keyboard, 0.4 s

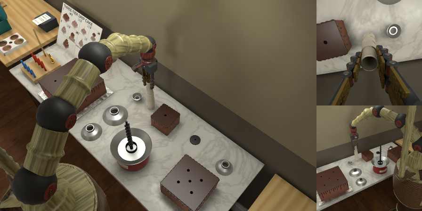R -67 1142 1000, 0 100 0, -62 0 78, 31. Base. Camera 1356, -1 80 60, 100 2 0

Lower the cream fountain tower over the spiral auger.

> a1 r39 s3 x9
